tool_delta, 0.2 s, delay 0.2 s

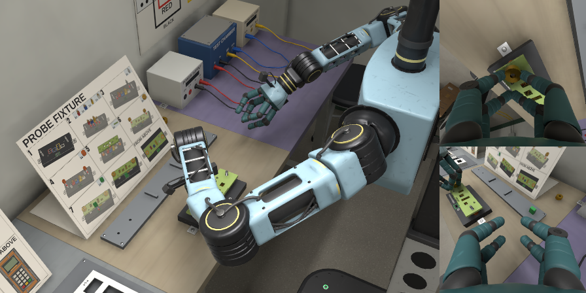R 73 967 1198, -77 57 -29, -36 0 93, 25, tips 19 -20 131, 19 20 131, -19 21 131, -19 -21 131. L -40 1017 913, 12 99 7, -47 0 88, 19, tips 19 17 130, 19 -17 130, -19 -6 127, -19 4 127. Base. Camera 1080, 0 67 74, 100 0 0

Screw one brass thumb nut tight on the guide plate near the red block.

R500500500500500500499m500500500r500500500 L500502497498500487513t500508500i500492500m500489502r500513502 B500500500
